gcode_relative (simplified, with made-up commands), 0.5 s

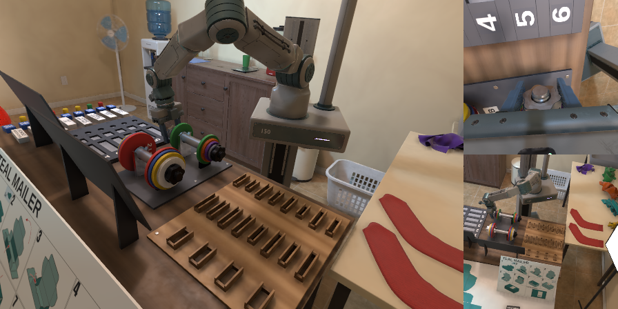R 212 -413 55, -3 18 -98, -88 46 11, 54. Base. Camera 1056 -20 471, -87 -16 -47, -22 97 7

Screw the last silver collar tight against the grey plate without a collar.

G91 G1 X-3.1 Y0.9 Z1.9 A3.5 B6.8 C0.1 S45.5
